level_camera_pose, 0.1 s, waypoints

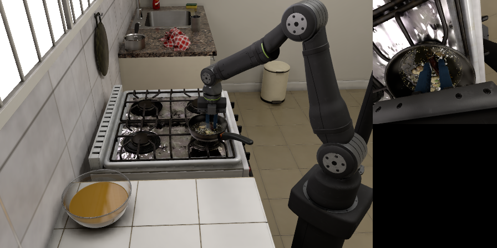R 91 741 1148, 0 100 0, 100 0 -8, 17. Camera 789, -1 54 84, 100 1 0
R523685537500600500600500492017

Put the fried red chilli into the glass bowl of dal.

R523685537500600500600500492009
